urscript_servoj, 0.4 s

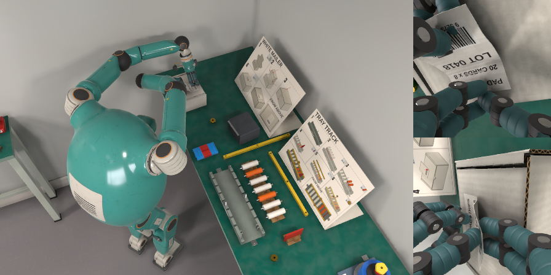R joints 113 -8 -107 59 63 -88 -53, 536 116 110, 72 -39 -58, -50 29 -82, 0, tips 0 -8 144, 12 5 146, -12 5 146. L joints 86 35 -62 56 -86 81 71, 601 82 103, -2 -31 -95, 81 55 -20, 0, tips 0 4 144, 12 -3 145, -12 -2 146. Torso joints 470. Base. Camera -516 -834 1614, 47 36 -81, 58 -81 -2
servoj([1.9644, -0.1344, -1.8738, 1.0314, 1.1048, -1.5392, -0.9247]) # right
rq_move(255) # right
set_thumb([0.000, -0.008, 0.144]) # right
set_index([0.012, 0.005, 0.146]) # right
set_middle([-0.012, 0.005, 0.146]) # right
servoj([1.4962, 0.6108, -1.0756, 0.9754, -1.5057, 1.4069, 1.2467]) # left
rq_move(255) # left
set_thumb([0.000, 0.004, 0.144]) # left
set_index([0.012, -0.003, 0.145]) # left
set_middle([-0.012, -0.002, 0.146]) # left
set_torso([0.470])
set_base([0.000, 0.000, 0.0000])

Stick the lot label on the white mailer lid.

servoj([1.9718, -0.1281, -1.8694, 1.0340, 1.1059, -1.5408, -0.9297]) # right
rq_move(251) # right
set_thumb([0.000, -0.012, 0.145]) # right
set_index([0.012, 0.009, 0.146]) # right
set_middle([-0.012, 0.008, 0.146]) # right
servoj([1.4939, 0.6133, -1.0771, 0.9801, -1.5093, 1.4031, 1.2479]) # left
set_thumb([0.000, -0.001, 0.142]) # left
set_index([0.012, 0.001, 0.144]) # left
set_middle([-0.012, 0.003, 0.144]) # left
set_base([0.000, 0.000, 0.0002])
